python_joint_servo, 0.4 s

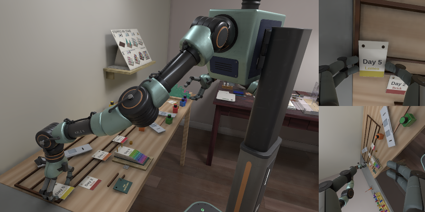R joints -29 12 139 60 -73 130, 331 -74 251, 35 79 -50, -30 -41 -86, 67, tips 0 -43 142, 12 41 143, -12 41 143. L joints 5 50 48 54 -69 86, 347 662 14, 0 1 -100, 47 -88 -1, 56, tips 0 37 135, 12 -36 136, -12 -36 136. Torso joints 833. Base. Camera -298 846 615, 63 -68 -39, -72 -69 5
right.servo_j([-0.512, 0.218, 2.423, 1.055, -1.266, 2.275])
right.gripper.move(0.067)
right.move_thumb(0.000, -0.043, 0.142)
right.move_index(0.012, 0.041, 0.143)
right.move_middle(-0.012, 0.041, 0.143)
left.servo_j([0.091, 0.867, 0.842, 0.943, -1.199, 1.492])
left.gripper.move(0.056)
left.move_thumb(0.000, 0.037, 0.135)
left.move_index(0.012, -0.036, 0.136)
left.move_middle(-0.012, -0.036, 0.136)
torso.move(0.833)
base.move(0.000, 0.000, 0.000)

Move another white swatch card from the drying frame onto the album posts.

right.servo_j([-0.512, 0.218, 2.424, 1.055, -1.266, 2.276])
right.move_thumb(0.000, -0.043, 0.141)
left.servo_j([0.094, 0.864, 0.832, 0.949, -1.194, 1.483])
left.gripper.move(0.050)
left.move_thumb(0.000, 0.034, 0.133)
left.move_index(0.012, -0.033, 0.134)
left.move_middle(-0.012, -0.033, 0.134)
